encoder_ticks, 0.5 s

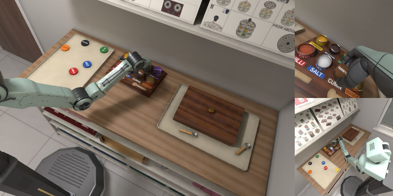R joints 34 36 79 17 -84 -21, 695 -318 63, -2 7 -100, 99 -15 -3, 52, tips 19 20 149, 31 91 150, 8 91 150, -13 51 68. Torso joints 645. Base. Camera -111 -641 1075, 53 17 -83, 38 -92 5
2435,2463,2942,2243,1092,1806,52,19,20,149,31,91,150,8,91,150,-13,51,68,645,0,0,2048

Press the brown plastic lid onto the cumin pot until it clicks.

2434,2460,2934,2243,1104,1802,35,22,53,141,30,75,147,7,76,146,-13,51,69,645,0,0,2048
